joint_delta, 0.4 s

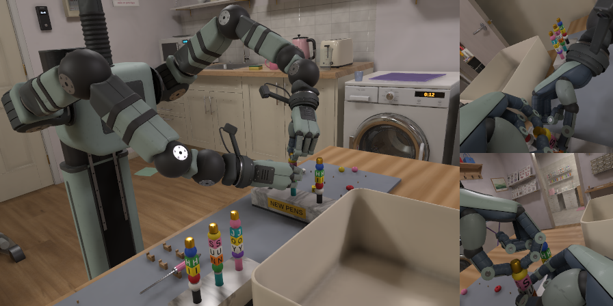R joints 112 -1 16 77 -40 14 29, 606 101 113, -10 92 -37, 99 11 0, 8, tips 13 24 104, 13 52 106, 5 37 62, -8 34 55. L joints 129 13 13 76 -20 -34 -25, 606 104 139, -18 -20 -96, -76 65 1, 2, tips 14 -27 90, 18 -47 92, 6 -36 57, -8 -34 51. Torso joints 642. Base. Camera 1003 -509 410, -65 69 -32, 74 67 -8

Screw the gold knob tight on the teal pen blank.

R500500500500500500500492t500502500i501495499m500500500r500500500 L500500500500500499500498t501491496i499509496m500500497r500500498 B500500500
